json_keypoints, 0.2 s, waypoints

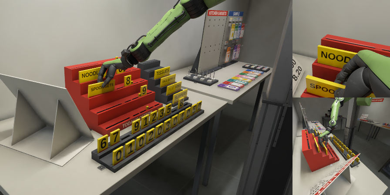R 157 -787 184, 39 -25 -89, -32 -94 12, 3, tips 15 36 124, 24 54 126, 6 55 125, -10 44 55. Base. Camera 1010 -225 526, -86 -35 -36, -40 91 7
{"arm": {"points": [110.5, -756.9, 290.6, 160.9, -775.6, 182.7, 153.6, -797.4, 185.6], "thumb": [14.6, 36.5, 124.1], "index": [23.9, 54.2, 125.6], "middle": [5.8, 55.1, 125.1], "ring": [-10.0, 43.6, 55.2]}, "base": [0.0, 0.0, 0.000]}

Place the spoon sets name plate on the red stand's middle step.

{"arm": {"points": [112.1, -756.9, 288.1, 162.3, -777.4, 180.6, 156.0, -796.2, 183.1], "thumb": [16.8, 50.7, 119.0], "index": [22.1, 46.4, 122.7], "middle": [5.5, 48.5, 122.1], "ring": [-10.0, 43.7, 55.3]}}
